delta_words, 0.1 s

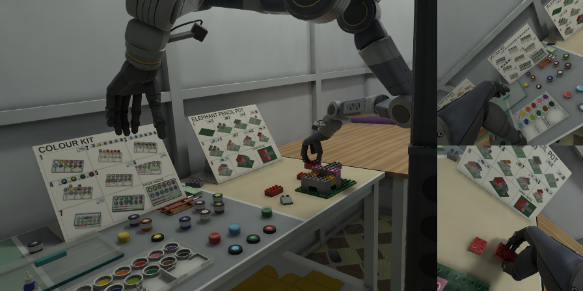R 342 372 1276, 0 100 0, -59 0 80, 25, tips 15 28 124, 23 68 125, 6 68 125, -10 40 60, -21 40 54. L -149 92 629, 0 100 0, 66 0 -75, 96, tips 15 12 123, 21 -106 124, 4 -106 125, -13 -107 122, -28 -104 102. Base. Camera 422, -2 21 98, 100 9 0

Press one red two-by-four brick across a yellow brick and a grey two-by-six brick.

R left 1 up 48 tipaway 0 close 15t503529488i498484495m500485494r500501498l500501499 L right 0t500500500 B500500500
